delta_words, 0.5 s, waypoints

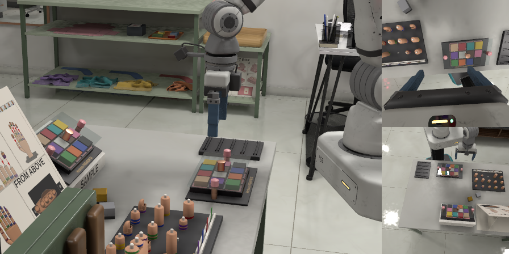R 69 432 1309, -1 100 0, 20 0 98, 109. Camera 606, 1 32 95, 100 -3 0

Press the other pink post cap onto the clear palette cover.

done
